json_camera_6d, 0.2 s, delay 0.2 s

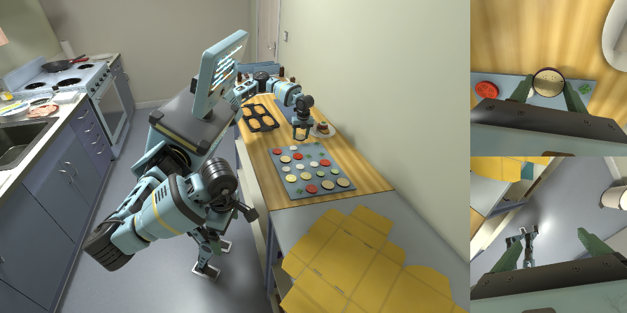R -24 210 650, 6 78 62, -36 60 -72, 110. L 373 -114 1339, 5 79 62, 100 -5 -2, 60. Base. Camera 823, -6 -78 -62
{"right": {"position": [-0.024, 0.210, 0.650], "rotation": [0.932, 0.183, -0.313, -0.358, 0.598, -0.717], "gripper": 0.110}, "left": {"position": [0.373, -0.114, 1.339], "rotation": [-0.012, -0.615, 0.788, 0.998, -0.049, -0.024], "gripper": 0.060}, "base": [0.000, 0.000, 0.000]}

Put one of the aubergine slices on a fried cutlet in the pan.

{"right": {"position": [-0.024, 0.210, 0.650], "rotation": [0.932, 0.183, -0.313, -0.359, 0.598, -0.717], "gripper": 0.110}, "left": {"position": [0.313, -0.165, 1.408], "rotation": [-0.012, -0.618, 0.786, 0.999, -0.046, -0.021], "gripper": 0.058}, "base": [0.000, 0.000, 0.000]}
